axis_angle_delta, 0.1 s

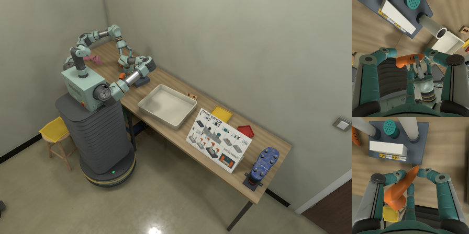R 474 56 184, 40 22 -89, -44 -81 -39, 30, tips 0 -20 146, 20 11 146, -23 14 147. L 531 181 271, -6 -45 -89, 89 -42 16, 66, tips 0 41 146, 36 -20 146, -35 -21 146. Base. Camera -509 -1236 1429, 52 40 -75, 65 -76 5

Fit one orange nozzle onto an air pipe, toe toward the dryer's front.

right position: 2.0 -4.5 4.4; rotation: -0.24 -0.58 0.78 10.3; gripper: 1.6; thumb: 0.0 1.0 -0.4; index: -0.7 -0.8 -0.4; middle: 0.3 -0.5 -0.1
left position: -1.4 -3.8 0.0; rotation: -0.43 0.83 0.36 11.3; gripper: 6.6; thumb: 0.0 0.0 0.0; index: 0.0 0.0 0.0; middle: 0.0 0.0 0.0
base: 0.0 0.0 0.0
